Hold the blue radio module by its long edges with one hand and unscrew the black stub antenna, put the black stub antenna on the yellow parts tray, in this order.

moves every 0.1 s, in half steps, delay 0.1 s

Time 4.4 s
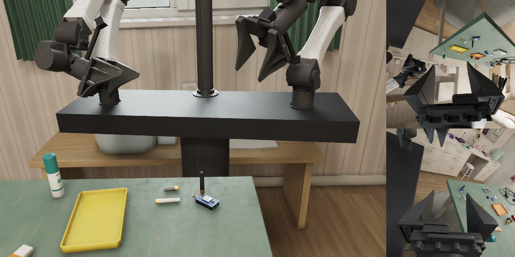C524 R462552449584531456469461414075 L531552441431558457560512421075

hold
R502500490494496508500 L497496497498502501500
R509500477484490518497 L492488491497504503497
R515502459472482532500 L488484486494508502500
R522504442458474546500 L484480484
R526508428447468555500 L483476483494512505500
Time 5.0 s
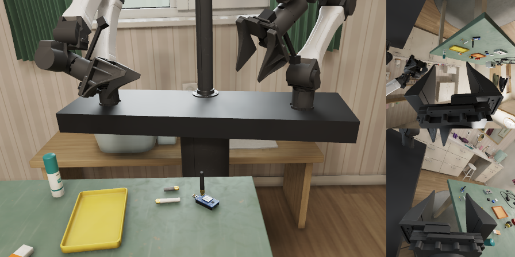C524 R465552447585534460476457413072 L531553440431559458559512421072

R530514423441464560497 L482472481492512506496
R532522423439462564500 L482474479492514506500
R532530426440458563500 L480474480491514505500
R530536430442456564500 L480474480491516505500
R529540432443454563500 L479474478491516505497
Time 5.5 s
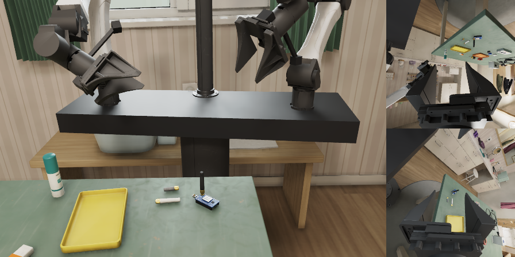C524 R472553435581548467513430430069 L530553437430559460556512418068

R530544436445452562500 L481472477491516505500
R530546436446450561496 L481474477491516505500
R531546435446448561500 L481474477491516505500
R530546433445446559500 L482476479491516508497
R530546430445446559500 L482476479491516508500
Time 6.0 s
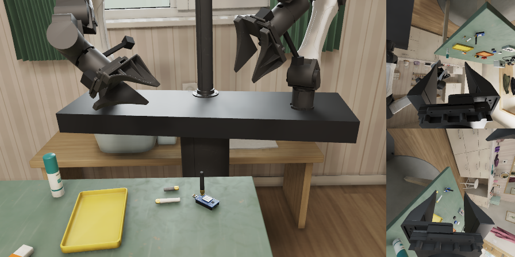C524 R480558422573562471552422465065 L529552434427559464550511414062

R529546432445444559497 L482476481491516508500
R530548430447442558500 L482476481491516505500
R530548430447440558500 L482476481491514505497
R532550429447440558500 L483476480491514505500
R530552430447438558497 L485478479492512506500
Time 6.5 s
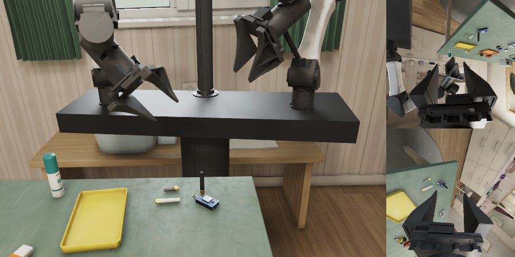C524 R489563409563573471577438511062 L527551432425558469545510411059

R533556428445440556500 L486478480492512506500
R535560421443440553500 L485478482492512506496
R535566421446444551500 L484478484
R534568425450446547497 L484478484491510508500
R530564430454452541500 L486478483
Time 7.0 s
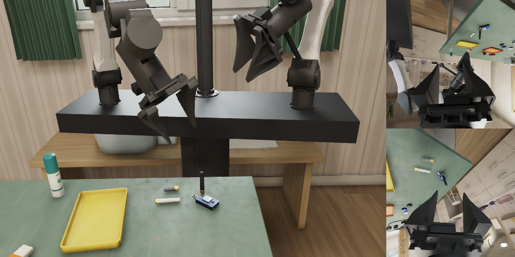C524 R499573396551579467578473556056 L526550430423557472540509409055

R528556437460458536500 L487480482492508506497
R523544447465464530500 L487480482491508505500
R520532452471472524500 L489480483491508505500
R515522462476478518500
L490480488
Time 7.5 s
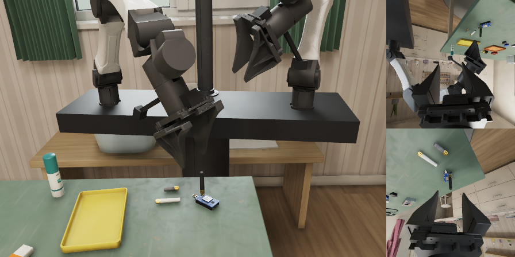C524 R503581389545581463567496574056 L525550428422556473538508408052

L491480489
hold
hold
hold
R507508486
hold
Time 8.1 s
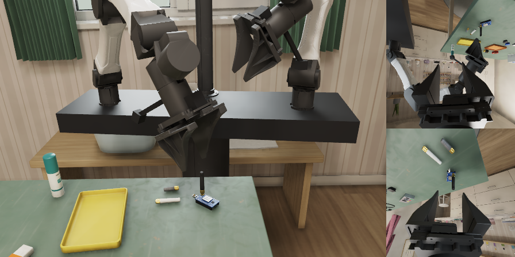C524 R503581388544581462565501576056 L525550428422556473537508407052

hold
R507524489
R508552494494500502495
R513580494493500501500
R519610495491500502496
R519618495493500501500
R517610489492502499495
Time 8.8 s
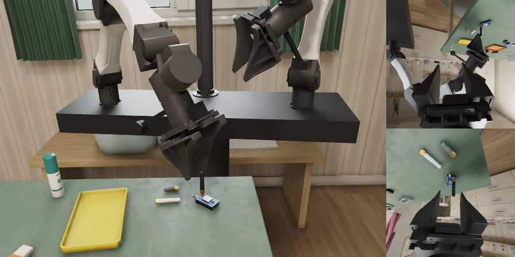C524 R505589388544580460565502576047 L525550428422556473537508407052

R513586487
R508562485
R508542485
hold
R503530495497502500500
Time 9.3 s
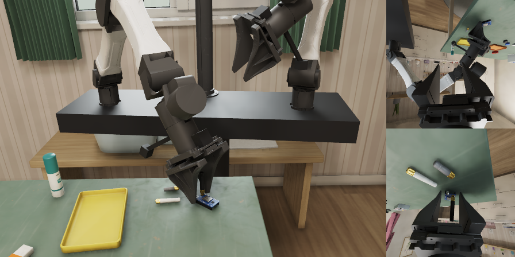C524 R506600386545578457565504576042 L525550428422556473537508407052

hold
R498530504501502502480
hold
R498530507503502503500
hold
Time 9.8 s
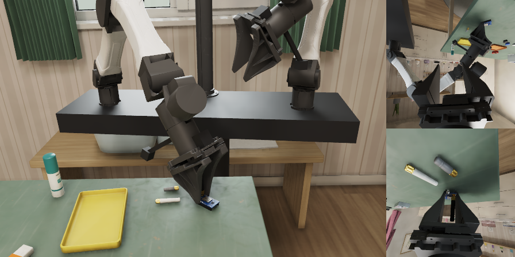C524 R507600385546577455565505576024 L525550428422556473537508407052

hold
R496530508503502503497
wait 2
R500482497498502501500
R499436490496500498500 L491482486494506505500
R489408496493490495500 L483480467491514508500
R478382505488480489500 L473476439486528512500
R470350507474462475500 L460470406478542521500
R458336509462448464500 L450464381468556530500
R450344515455436459500 L446460373460562539500
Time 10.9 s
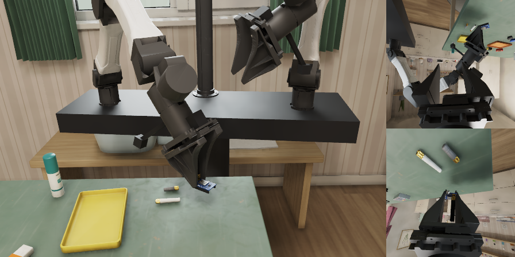C524 R503587386552573456560506580024 L523549419418553479529508405052

R453358521451428457500 L448456379455564543500
R462372532455424459500 L454456395455558546500
R469380541458422459500 L462458411456552544500
R484372537458426462500 L470462433462542539500
R497368534458434465500 L477468451469534531500
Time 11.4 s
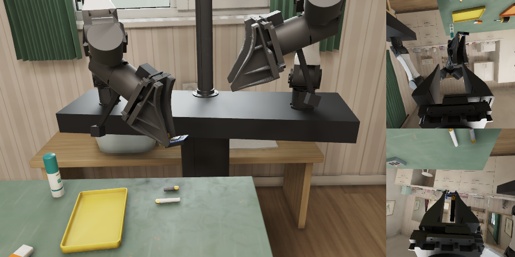C524 R490563388581547465530517594024 L516546396405532498499491400052

R524380532467448473500 L481472469477524525500
R548388523473464481500 L487476482
R560402515480476485500
R558420514
R544440512491490492500
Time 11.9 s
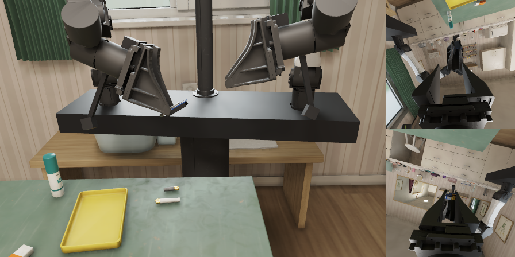C524 R494551390591535477514527595024 L514544394403524504491483402052

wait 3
R504464502493498495500
hold
hold
L482506484496500501500
L466518479496500498497
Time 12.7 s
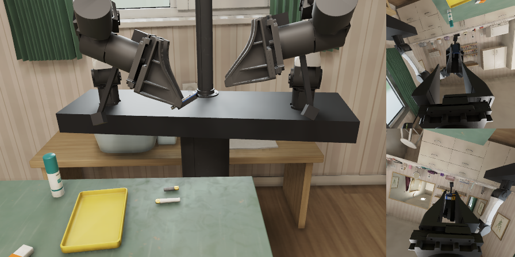C524 R497549391592534479512527596024 L514544394403523505491482402052

L444526471493500498500
L431532464493498498500
L429540471495498497500
L436542480499496496500
L452534486500494497500
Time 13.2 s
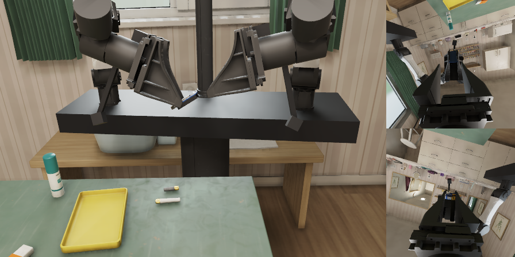C524 R497549391592534479512527596024 L504548392403524507488480403049

L464528491
L478522492
hold
hold
hold
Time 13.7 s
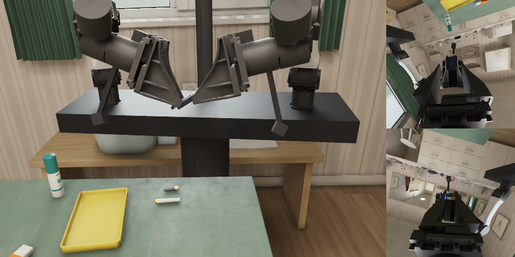C524 R497549391592534479512527596024 L499549391403524505489479403049

L496522495
hold
hold
L497522500503498497473
L497522500
hold
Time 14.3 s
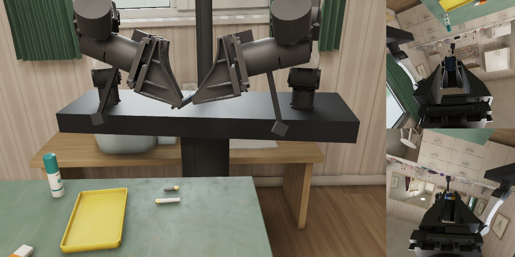C524 R497549391592534479512527596024 L499549390403524505490479403038

hold
hold
L499522498505498496497
hold
hold
R505464503493498495514
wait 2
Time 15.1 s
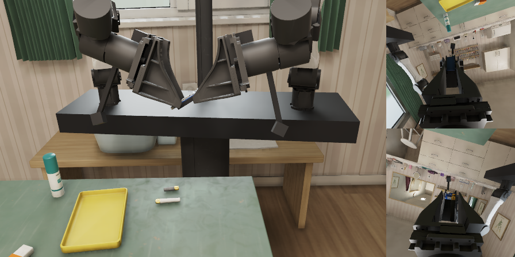C524 R497549391592534479512527596038 L499549390403524505490479403025

hold
R503464503
R487454506496502498500
R474448509504510505500
R473460512527526517500
R478476508554548530500
R482488507576568541500
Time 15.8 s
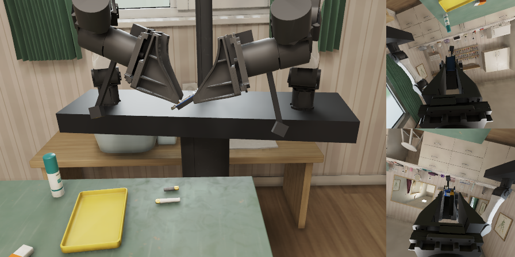C524 R496545392589539476517520596038 L499550390403524505490479403025

R482502513594582549500
R481528521608590551500
R470556530619598549500 L497520500
R458568537625604531500
R456564544624610508500
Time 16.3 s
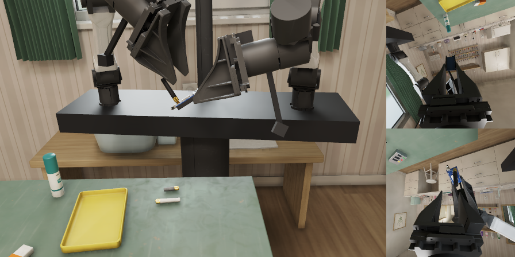C524 R498537388569564466552490585038 L499550390403524505490479403025

R461550551618614488500
R471520543606620474500
R482494523593624464500
R492492515589624462497
R496484511584624461500
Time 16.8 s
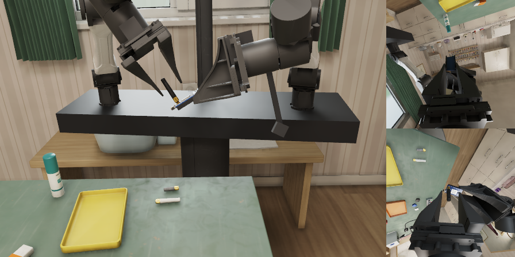C524 R492546394555579474583449520038 L499550390403524504490479403025

R503466503577624459500
R506456498572624458500
R508454494571624457497
R508458491566618458500
R505462488562610459500
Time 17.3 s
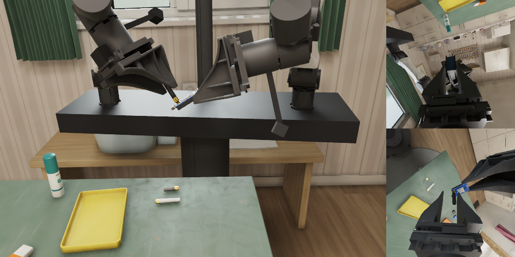C524 R491545397552582476554446435032 L499550390403524504490479403025

R507466486556596464500
R505468488547584469500
R505468488537568472500
R506472492528554477497
hold
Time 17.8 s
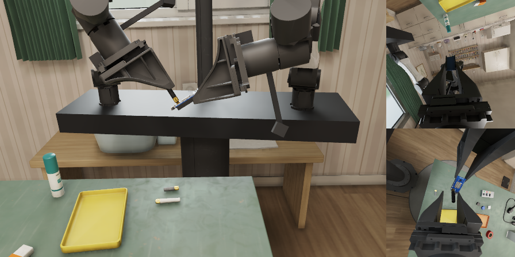C524 R492544396553581475512463408032 L499550390403524504490479403025

R503476495508524488500
hold
hold
hold
hold
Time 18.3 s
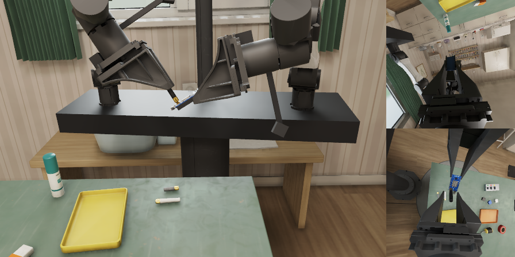C524 R492543395553581474499470405029 L499550390403524504490479403025

hold
R500490500503504500495
R497498497508506506500
R496500495
R496502493506506508483
hold
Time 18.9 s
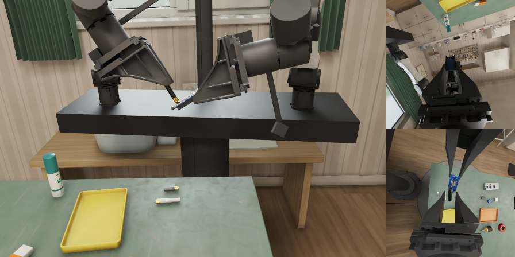C524 R492541394552581473498470405014 L499550390403524504490479403025

hold
hold
R498516494501498507497
R495518494480464517500
R493518495456424529500
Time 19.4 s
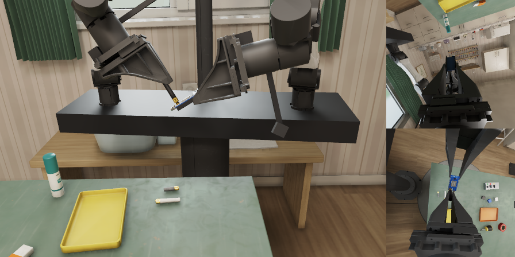C524 R492542394552582474500470405007 L499550390403524504491479403025

R495520497432386541500
R497520500416360547500
R497518503406346550500
R494516502402340551500
R493514501399336551500
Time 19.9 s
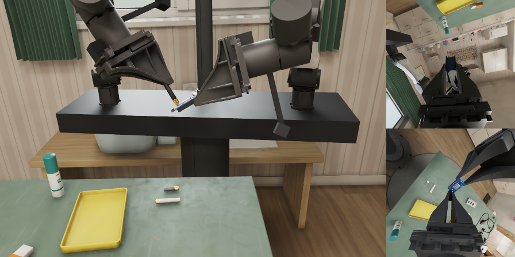C524 R492543394550583476564445447007 L499550389403525502492478403025

R492510499399336551500
R492504499399334551500
R492496499396334550500
R492486499396332550500
R495478497392332549500 L495518509507502499500
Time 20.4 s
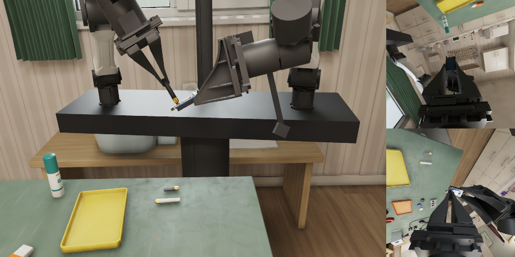C524 R491543395550583475582465546007 L499550389403525503491478403025

R495472497391332550500
R497466497389332548500
R502460493388332547500
R508458488389332546500
R511458485391332544500 L502516496
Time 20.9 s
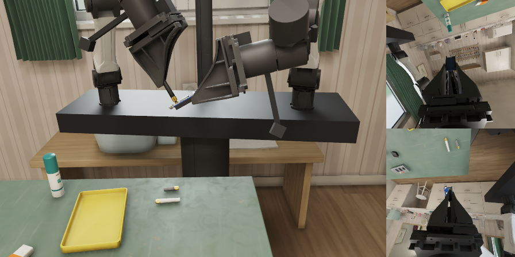C524 R488544396549584475510523597007 L498550391403524506489479403025

R511460485395340543500
R513464487416374534500
hold
R512476495463448512500
hold
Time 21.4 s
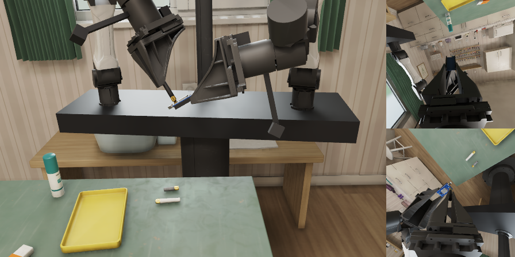C524 R489542394549583474447553566007 L498550391403524506489480403025

hold
R514490501517528486517
R517502501548570473500
R517506499573610460500
R514520501591636453500
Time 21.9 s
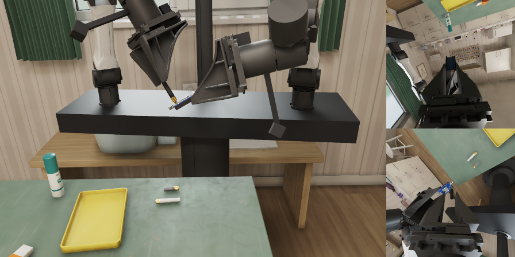C524 R490540393551582473453553571024 L498550391403524505490480403025

R511534509602650451500
R508532516607658447500
R508524522610660447500
R504522523611662449500
R502526524614664449500
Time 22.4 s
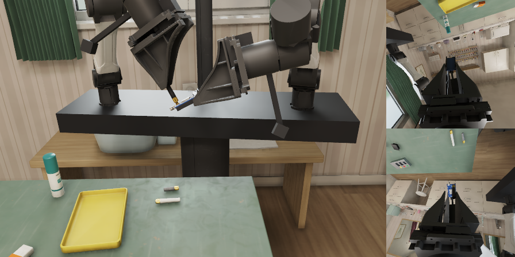C524 R491542391552581471544503590024 L499550390403524504491479403025

R505528525615664448500
R508508525611662446500
R514478520603662442500
R516472516600662442500
R515458508594664444500
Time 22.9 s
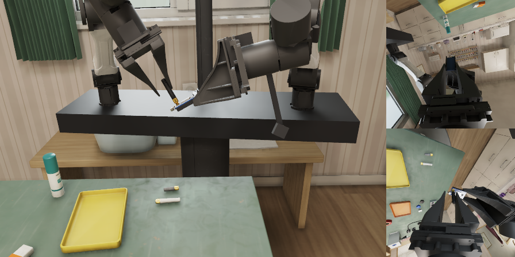C524 R490547394550583477587453517024 L499550390403524504491479403025

R513450500590664445500
R511452491588664447500
R513460487590664445500
R511466485587656448500
R507470484568624456500
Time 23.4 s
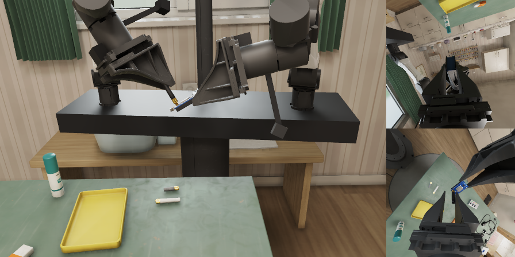C524 R491544397550583477544452424024 L498551390403524504491479403025

R503474482545586470483
hold
hold
hold
R498488501497502497500
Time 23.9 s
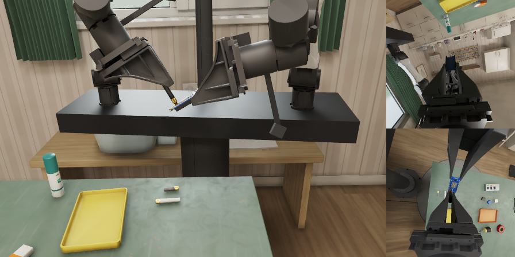C524 R492542395551582475500470405007 L498551390403524504491479403025

R497496500479466510500
R496504498457426523500
R497508497433386535500
R500512497417360544500
R496512498405346546500
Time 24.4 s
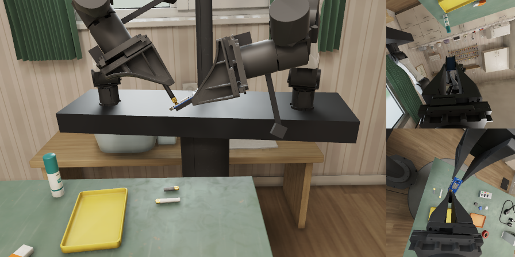C524 R492543394551583476536455418007 L498550389403524503492478403025

R491510502401340549500
R487508500398338549500
R487504497398336549500
R489496496396334550500
R489488496396334550500
